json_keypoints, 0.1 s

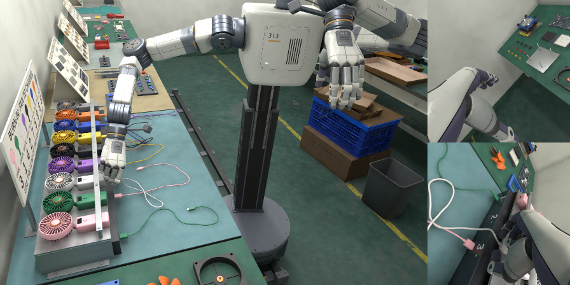R 439 -588 93, 10 -33 -94, 96 29 0, 12, tips 17 28 107, 17 66 108, 6 44 74, -10 41 64, -22 39 58. L 607 -16 498, 0 0 -100, -100 0 0, 96, tips 15 12 123, 21 -106 124, 4 -106 125, -13 -107 122, -28 -104 102. Base. Camera 1285 -321 791, -84 6 -54, 4 100 5
{"right": {"points": [427.9, -549.1, 205.3, 424.0, -593.0, 92.6, 454.6, -583.9, 92.5], "thumb": [17.5, 28.1, 106.6], "index": [17.2, 66.3, 108.3], "middle": [5.9, 43.7, 73.9], "ring": [-9.8, 41.0, 63.8], "little": [-21.7, 39.3, 58.2]}, "left": {"points": [607.1, -15.6, 617.6, 548.9, -15.7, 497.7, 664.9, -15.6, 497.5], "thumb": [15.1, 12.0, 123.1], "index": [21.1, -105.7, 124.2], "middle": [4.0, -106.2, 125.3], "ring": [-12.5, -106.9, 121.6], "little": [-28.1, -104.4, 102.2]}, "base": [0.0, 0.0, 0.000]}

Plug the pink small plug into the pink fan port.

{"right": {"points": [427.9, -548.9, 205.4, 424.3, -592.7, 92.7, 454.2, -583.7, 92.6], "thumb": [17.4, 28.9, 106.0], "index": [17.0, 65.5, 108.1], "middle": [5.8, 43.9, 74.2], "ring": [-9.8, 40.5, 65.5], "little": [-20.7, 39.3, 59.9]}, "left": {"points": [607.0, -15.5, 617.4, 548.9, -15.6, 497.5, 664.9, -15.4, 497.3]}}
